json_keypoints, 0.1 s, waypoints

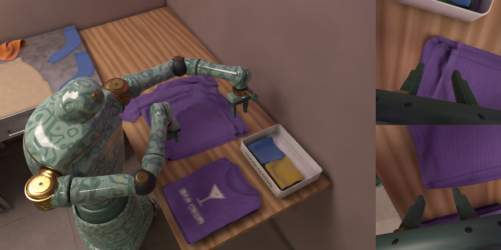R 338 203 911, 7 6 -100, 68 73 10, 51. L 585 478 913, 11 -9 -99, -67 -74 0, 51. Base. Camera 723 -509 1984, -25 59 -77, 94 35 -3
{"right": {"points": [329.0, 195.6, 1030.5, 313.7, 177.4, 907.7, 361.7, 229.0, 914.5]}, "left": {"points": [572.0, 488.8, 1031.6, 561.5, 451.2, 912.7, 608.8, 504.0, 913.0]}, "base": [0.0, 0.0, 0.000]}

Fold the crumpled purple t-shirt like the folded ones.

{"right": {"points": [328.7, 195.6, 1030.6, 313.4, 177.7, 907.7, 361.6, 229.2, 914.6]}, "left": {"points": [571.0, 490.2, 1031.4, 560.7, 452.4, 912.6, 608.1, 505.2, 912.9]}, "base": [1.0, -2.3, -0.023]}
